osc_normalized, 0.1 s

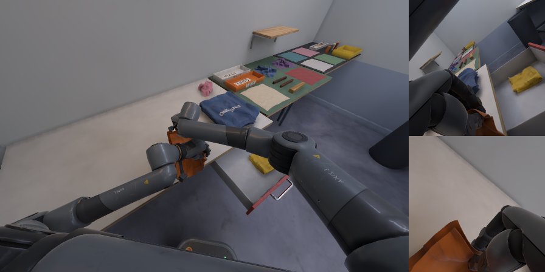R 605 217 904, 3 3 -100, 73 68 4, 0, tips 14 37 124, 24 49 124, 6 50 125, -13 47 121. L 460 67 924, 26 -21 -94, -73 60 -34, 0, tips 16 -48 120, 25 -58 124, 6 -57 123, -13 -54 121. Base. Head 9 49. Camera 128 12 1438, 65 10 -75, 15 -99 0

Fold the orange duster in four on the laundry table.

[0.000, 0.000, 0.000, 0.000, 0.000, 0.000, 1.00, 0.000, 0.000, 0.000, 0.000, 0.000, 0.000, 0.000, 0.000, 0.000, 0.000, 0.000, 0.000, -0.030, 0.048, 0.002, 0.018, 0.017, -0.028, 1.00, 0.000, 0.000, 0.000, 0.000, 0.000, 0.000, 0.000, 0.000, 0.000, 0.000, 0.000, 0.000, 0.000, 0.000, 0.000, 0.000, 0.000]
